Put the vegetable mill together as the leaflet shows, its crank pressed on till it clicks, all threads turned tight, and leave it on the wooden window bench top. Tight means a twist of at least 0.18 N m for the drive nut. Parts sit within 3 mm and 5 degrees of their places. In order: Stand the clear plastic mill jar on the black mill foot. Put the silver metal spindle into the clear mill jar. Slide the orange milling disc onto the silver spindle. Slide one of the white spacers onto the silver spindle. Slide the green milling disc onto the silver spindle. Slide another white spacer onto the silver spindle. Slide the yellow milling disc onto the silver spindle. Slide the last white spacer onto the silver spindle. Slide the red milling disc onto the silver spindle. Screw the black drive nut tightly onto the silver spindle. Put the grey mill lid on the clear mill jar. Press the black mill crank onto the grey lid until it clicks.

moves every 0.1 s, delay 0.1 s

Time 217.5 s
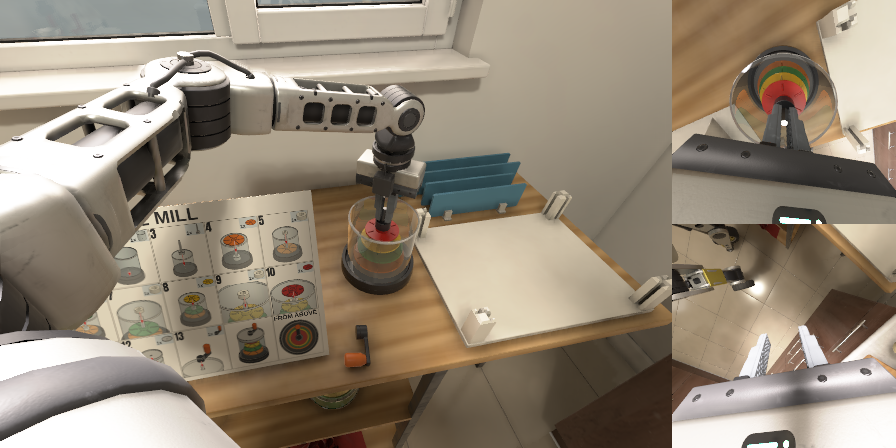C543 R593558261500600501557500582041e619524197 L523605368500600500589500455009e458537340 E534543

L498517499500535501500
L498517499499533500500
L499517499499522501500
L499517499
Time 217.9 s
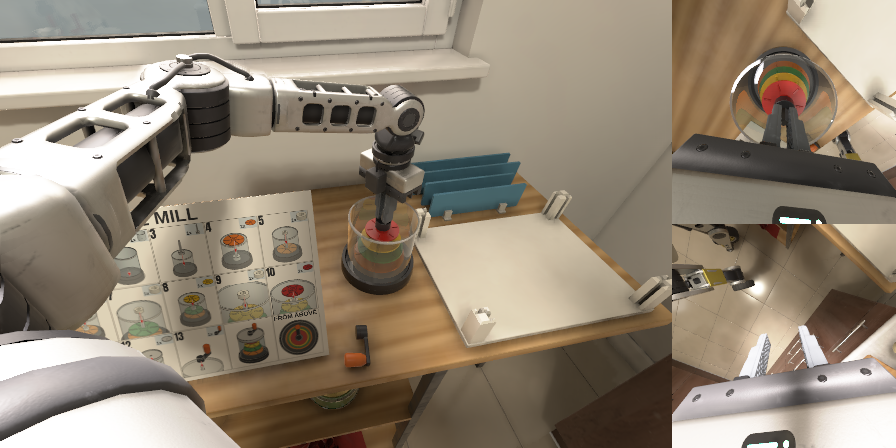C543 R593558261500600501557500582041e619524197 L523605368501600501558500418009e458537340 E534543

hold
hold
L498513499
L498509499
L499505499e501496500
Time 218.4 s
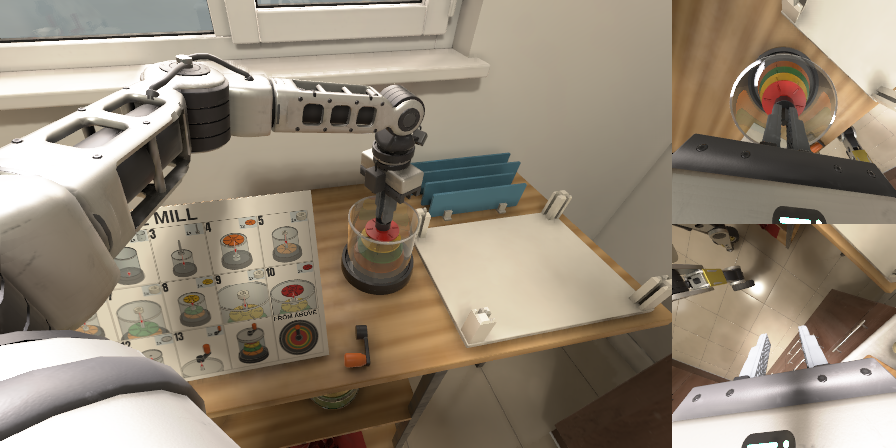C543 R593558261500600501557500582041e619524196 L523605368501600501555500417009e458537340 E534543

L499501499e501495500
L499500499e501500500
Le501501500
hold
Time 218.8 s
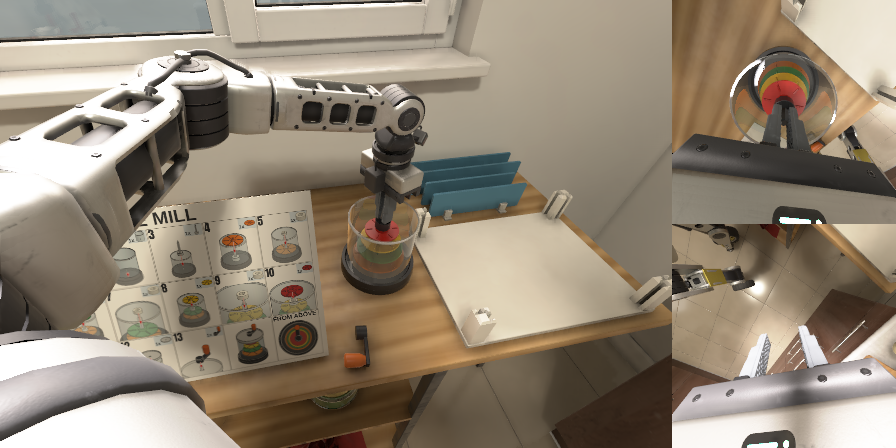C543 R593558260500600500557500582041e619523196 L523605367500600500555500416009e457536340 E534543

hold
L499500500500500500516
hold
hold
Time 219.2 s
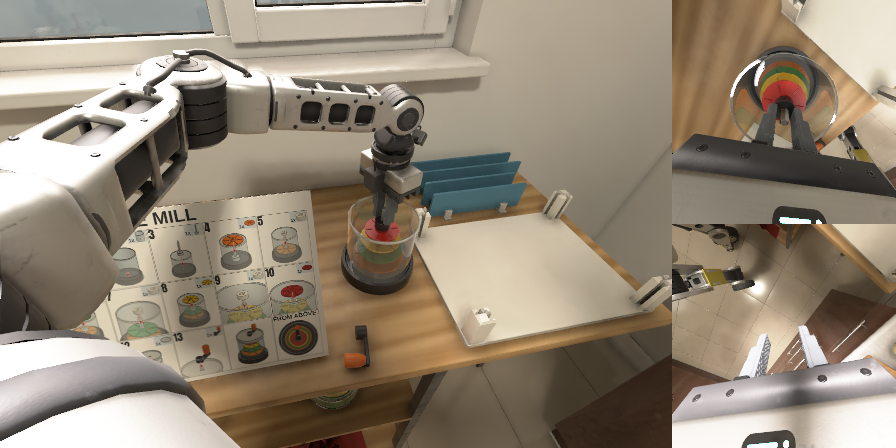C543 R593558260500600500557500582041e619523196 L523605367500600501555500416021e457536340 E534543

hold
L500500500
L496495500500497500500
L490490500500494500497
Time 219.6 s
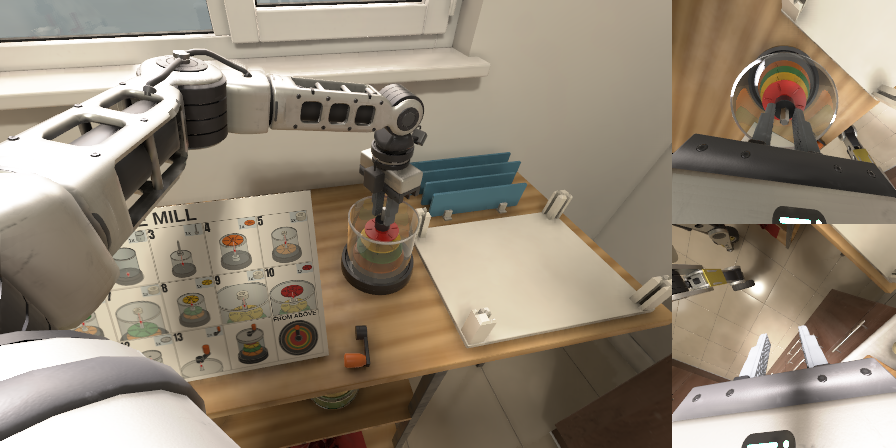C543 R593558260500600500557500583041e619523196 L523605367500600500555500416025e457536340 E534543

L481489500500488500500
L471491500499481500500
L461494500499475500500
L454497500500471500500
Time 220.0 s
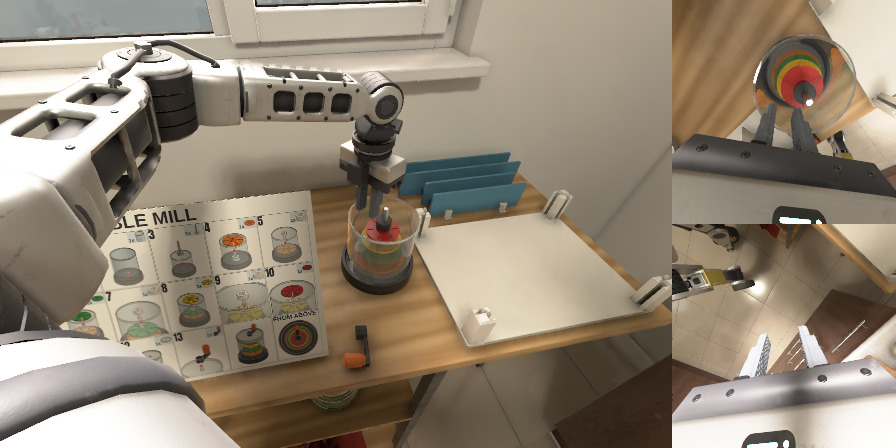C543 R593558260500600500557500582041e619523196 L514601368500600500569500428022e449534340 E534543

L451499501500469500500
L450500500500468500500e458496489
L450500500500468501500e460496486
L450500500499468501500e462498484
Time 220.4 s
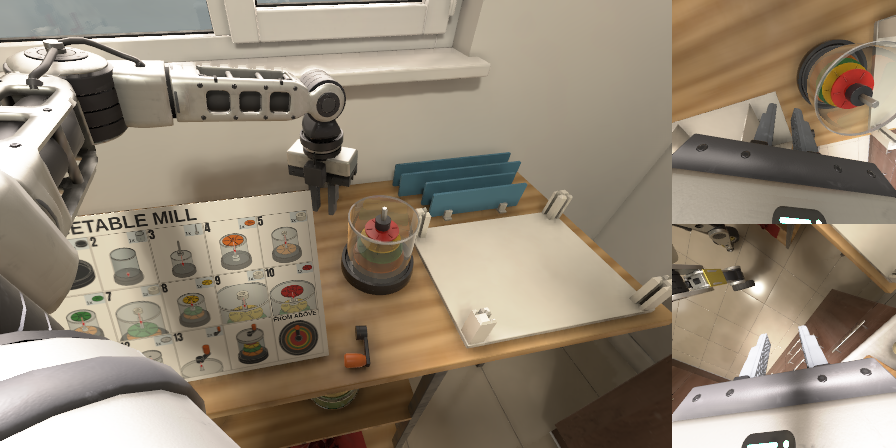C543 R593558260500600500557500582041e619523196 L491600368500600501596500472022e430533336 E534543

L450500500499468500500
L450501500500468500500
L451503501500468500500
L452506501500468500500
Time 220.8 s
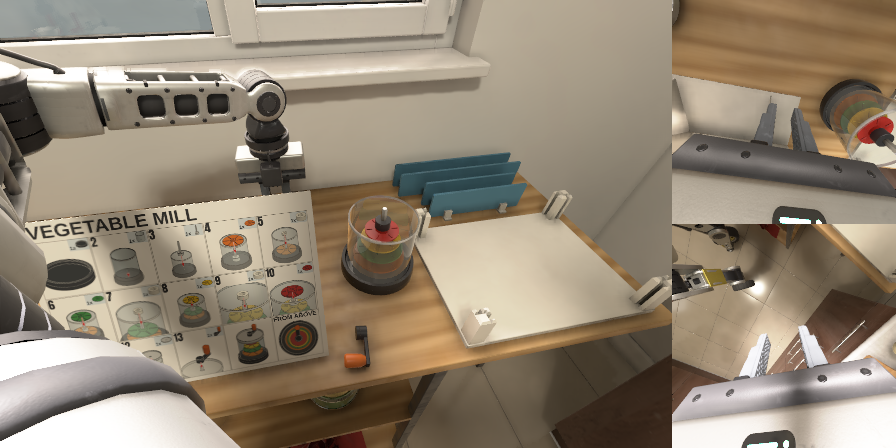C543 R593559260500600500557500582041e619524196 L469600368500600500598500520022e413533328 E534543

L453510500500468501500
L453514500499468501500
L454517501500468500500
L454519500500468500500
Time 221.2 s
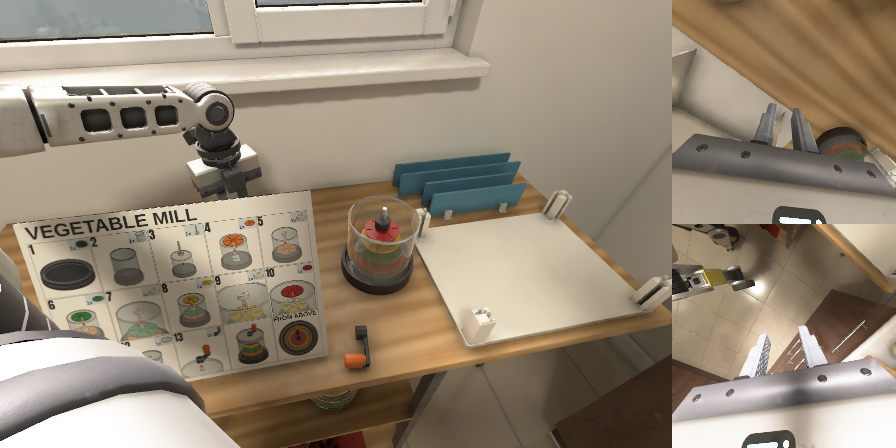C543 R593559260500600500557500582041e619524196 L448605369500600500577500564022e401534318 E534543

L454520500500468500500
L454520500500468500500
L454520500500468500500
L455520501500469501500
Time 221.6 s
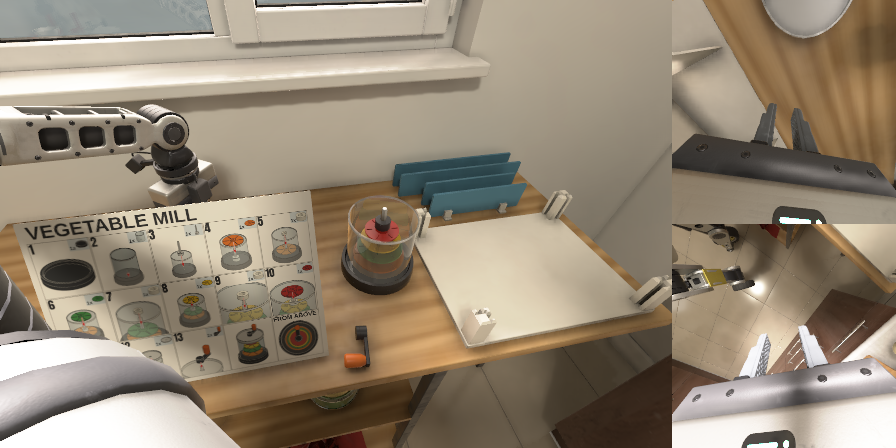C543 R593559260500600500557500582041e619524196 L431613369500600500543500590022e395534311 E534543

L455520501500469501500
L455519500500469500500
L458518500500471500500
L463516500500474500500
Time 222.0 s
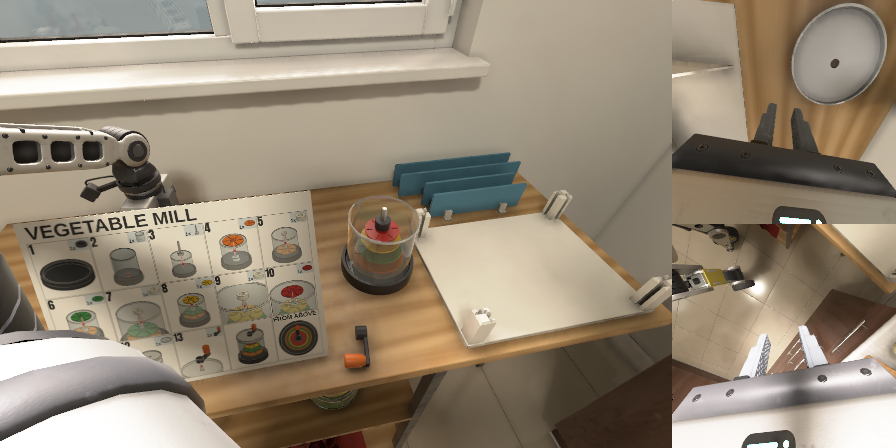C543 R593559260500600500557500582041e619524196 L408623369500600500491500600022e392534307 E534543

L473512501500481500500
L482508500500487500500
L491504500500493501500
hold
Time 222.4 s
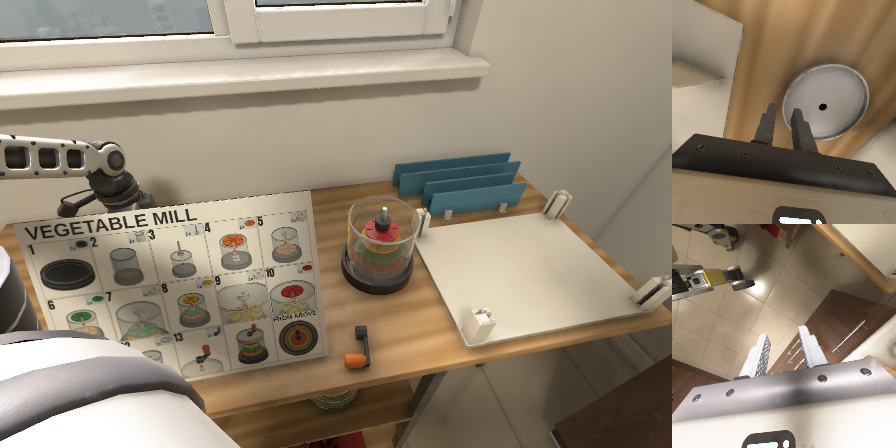C543 R593559260500600500557500582041e619524196 L398627369500600499465501594022e393534308 E534543

hold
hold
hold
L501507500
L502515500
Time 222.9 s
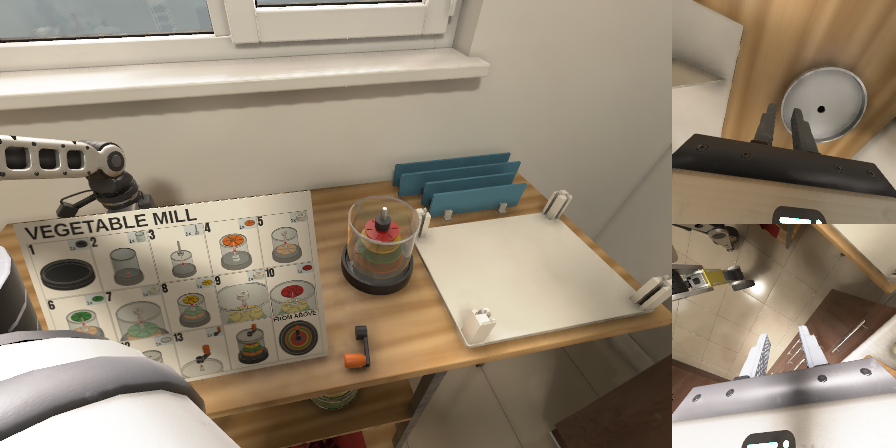C543 R593559260500600500557500582041e619524196 L398627369500600500465500594022e393534308 E534543

L502521500
L502522500
L501518500
L500512500
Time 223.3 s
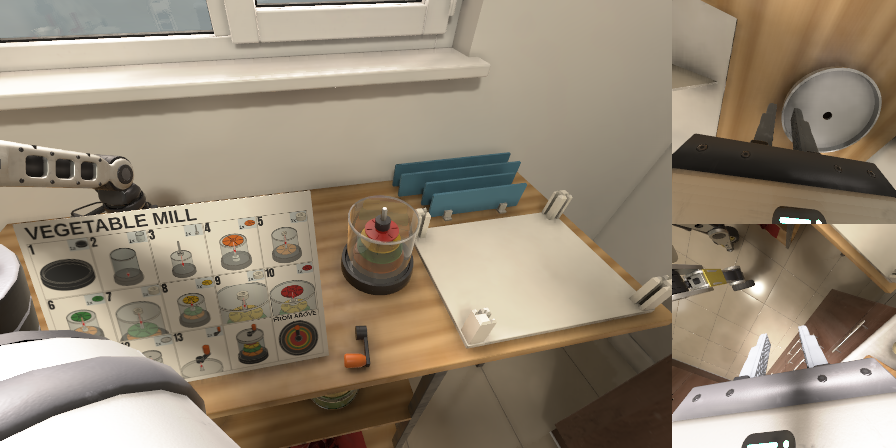C543 R593559260500600500557500582041e619524196 L398634369500600499465500594022e396537312 E534543

L500506500
L500503500
hold
hold
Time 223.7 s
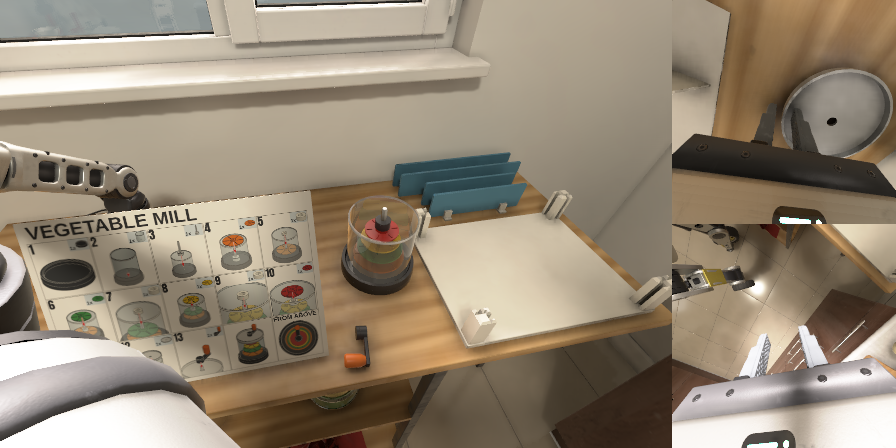C543 R593559260500600500557500582041e619524196 L398639369500600500465500594022e397538314 E534543

L500500500500500500478
hold
hold
hold
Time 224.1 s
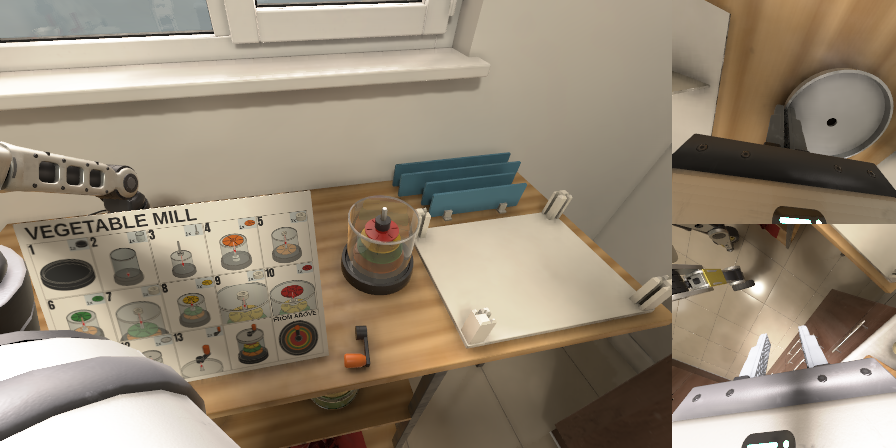C543 R593559260500600500557500582041e619524196 L398639369500600500465500594003e397538314 E534543

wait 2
L505494500
L512488500
L522483501
L532480502
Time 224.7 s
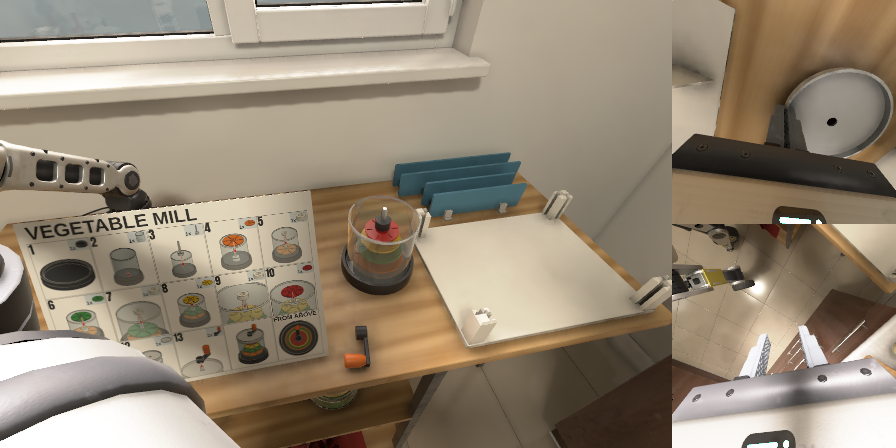C543 R593559260500600500557500582041e619524196 L401637369500600499465501594003e396537313 E534543

L540479502
L546480502
L548480503500499500500
L548479503
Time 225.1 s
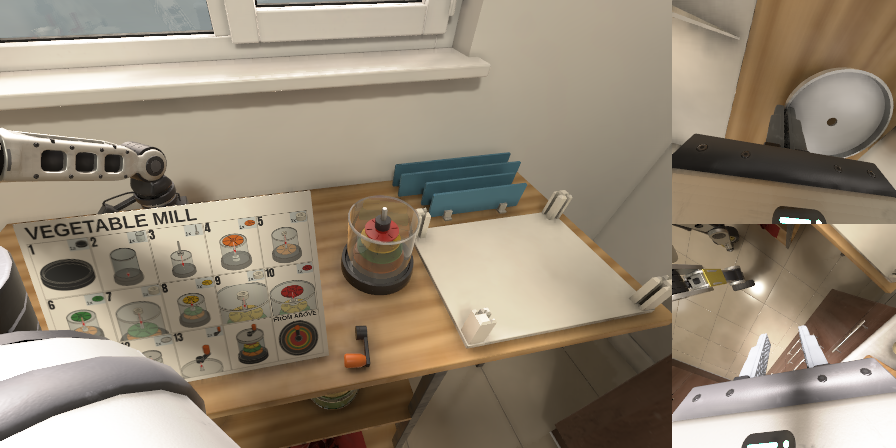C543 R593559260500600500557500582041e619524196 L417628370499600500465500594003e396536312 E534543

L548479502
L549480502
L549480502500499499500
L548480502
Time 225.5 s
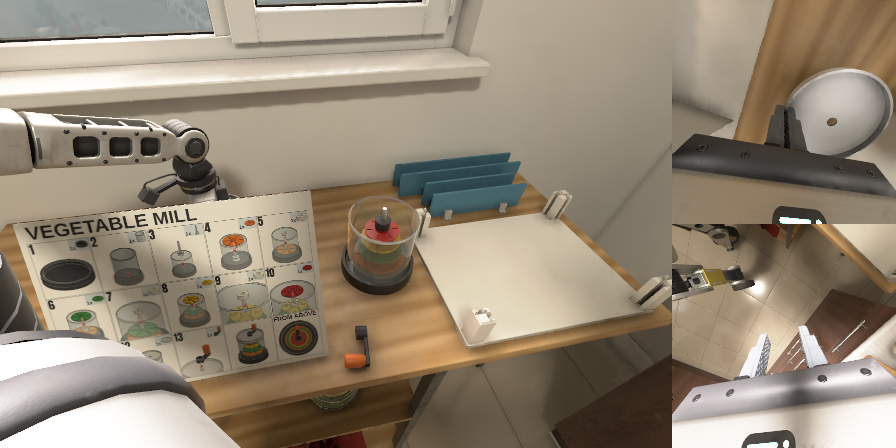C543 R593559260500600500557500582041e619524196 L438619371499600499464500593003e400536317 E534543

L548480501500499500500e519498518
L548480502e523495520
L548479502
L548480502
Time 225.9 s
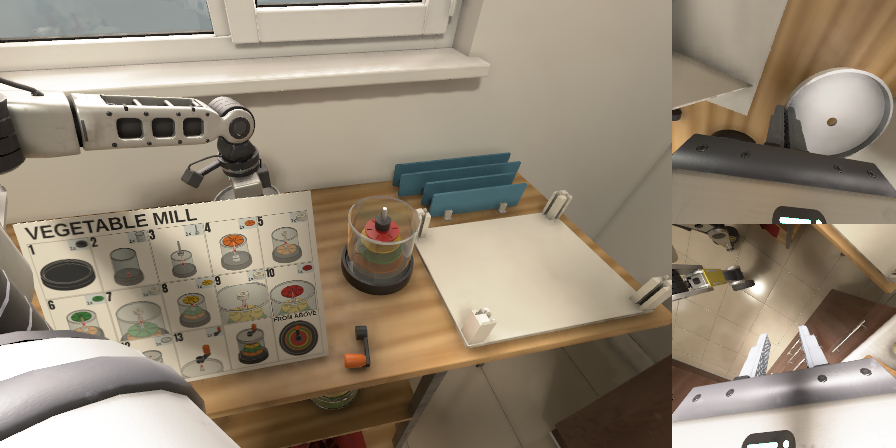C543 R593559260500600500557500582041e619524196 L460610371500600500462500593003e409536325 E534543

L548480502
L548480502500499500500
L549480502
L549481503
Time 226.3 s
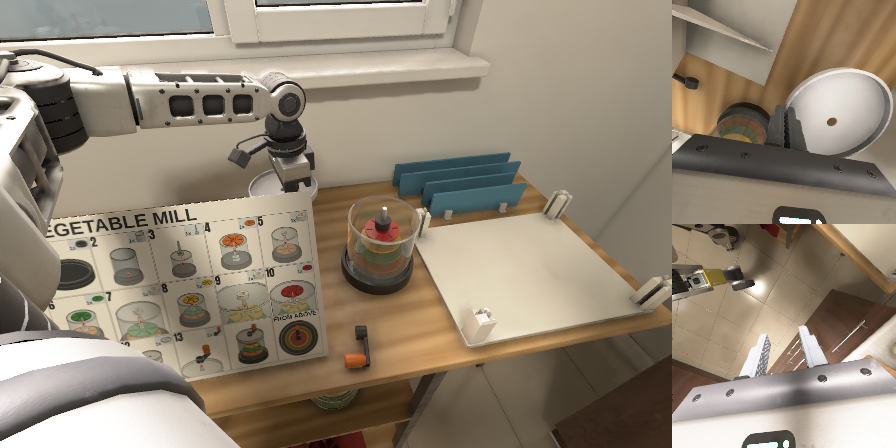C543 R593558260500600500557500582041e619523196 L481601372499600499462501592003e422534333 E534543

L549485502
L550488502501499500500e543495512
L551491502e546494508
L551493502
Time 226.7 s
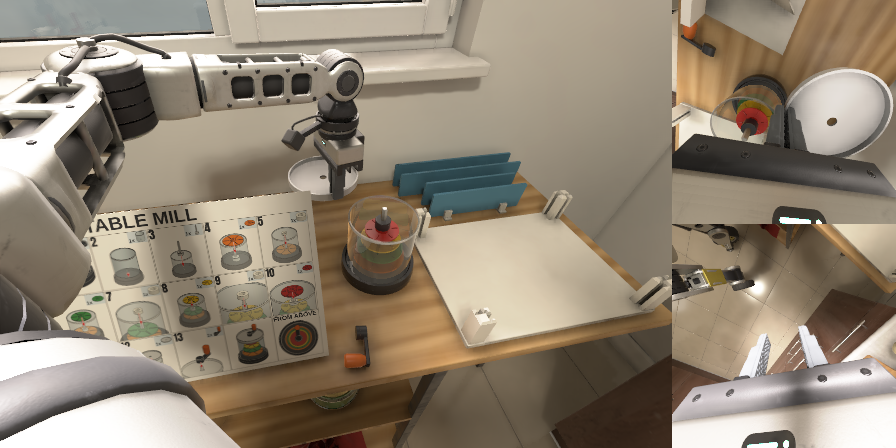C543 R593559260500600500557500582041e619524196 L502594373499600499461500592003e440533338 E534543

L547495502
L542496502
L531497502
L521498501
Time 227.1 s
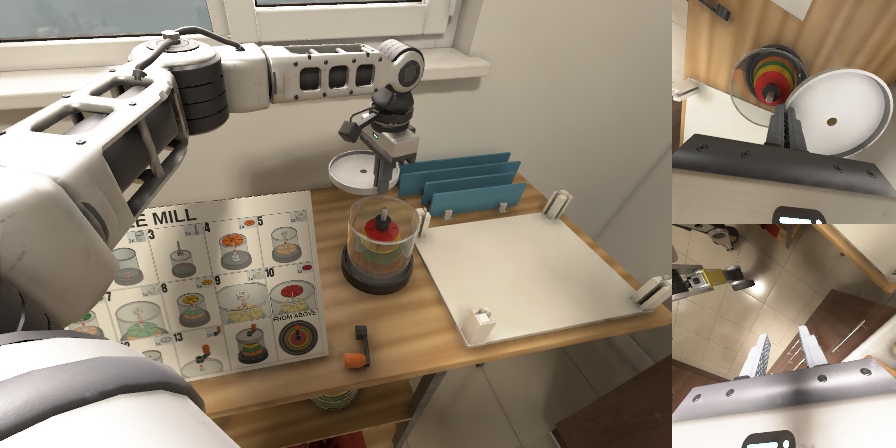C543 R593558260500600500557500582041e619523196 L523592373499600499461500592003e460532340 E534543

L511499501500499499500
hold
hold
hold
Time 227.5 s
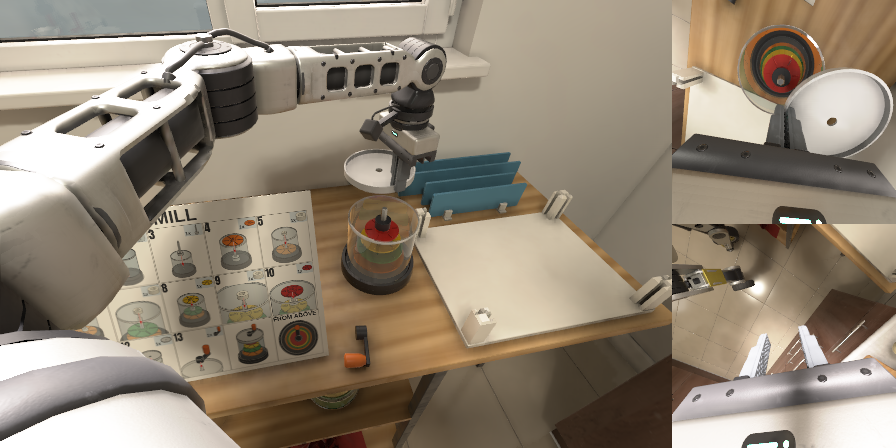C543 R593558260500600500557500583041e619523196 L529591374500600499460501592003e466532339 E534543

L500500491
L501500482501500501500
L501500474
L501501468e490495501
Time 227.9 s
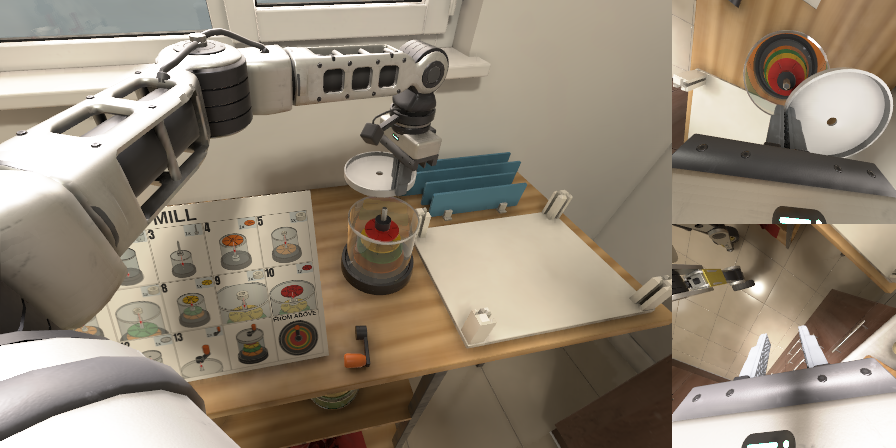C543 R593558260500600500557500582041e619523196 L529592370500600500460500592003e464532339 E534543

L502503466
L502504468
L502508475
L501512483
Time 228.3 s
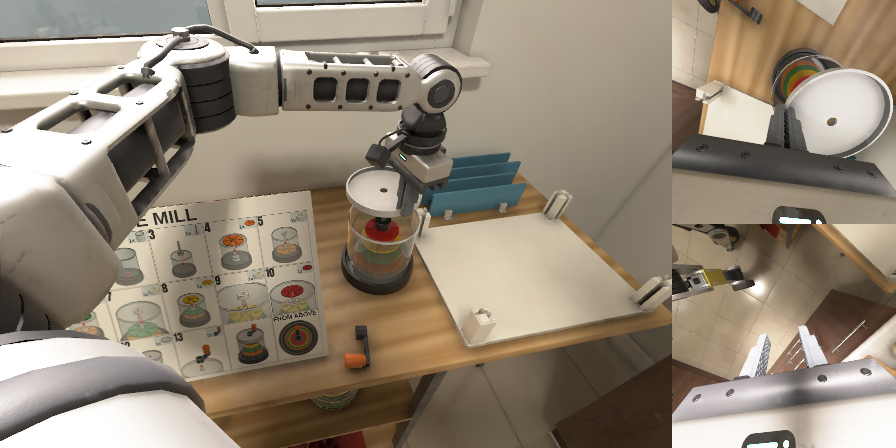C543 R593559260500600500557500582041e619524196 L530593356499600500460499592003e460531340 E534543

L500515492
L500515498
L500513500
L500512500
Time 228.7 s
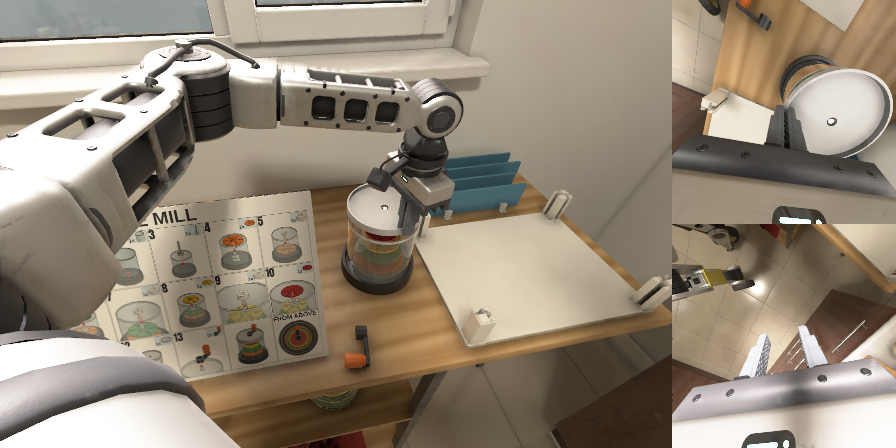C543 R593559260500600500557500582041e619524196 L530598351499600500460500592003e460534340 E534543

L500509500
L500506500
L500504500
hold
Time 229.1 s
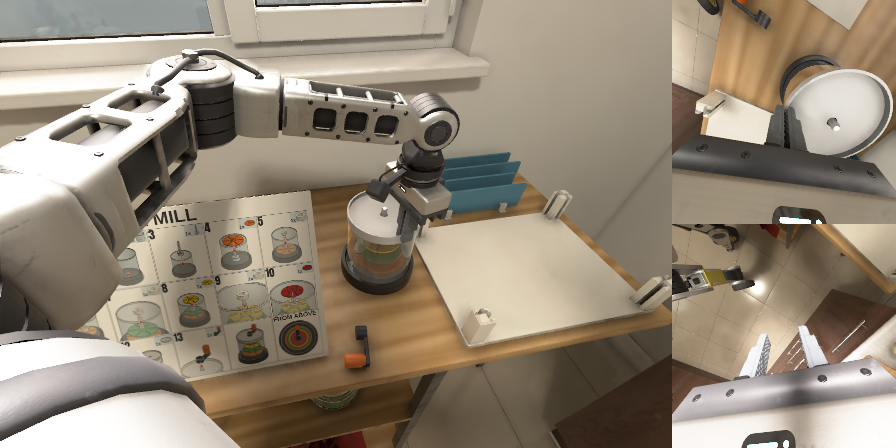C543 R593559260500600500557500582041e619523196 L530603351499600500460500592003e460536339 E534543

L500501500500500501500
hold
hold
L500501500500500500519
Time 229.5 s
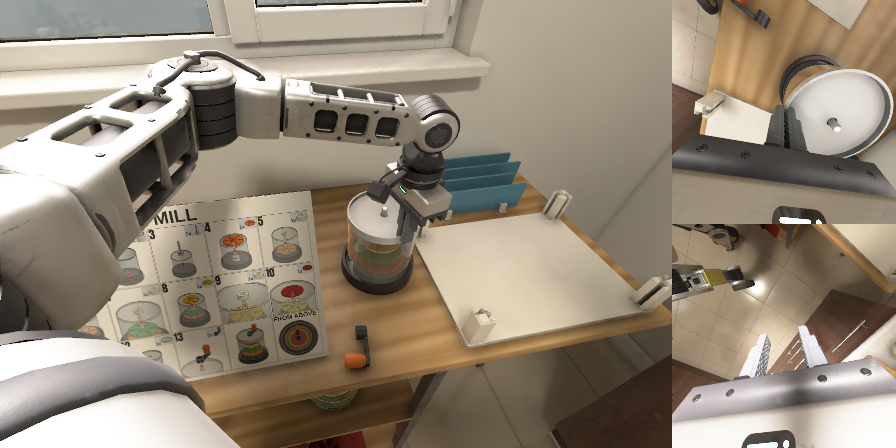C543 R593559260500600500557500582041e619524196 L530603351499600500460499592003e460537340 E534543

hold
hold
hold
R496504503500499501494 L499496500
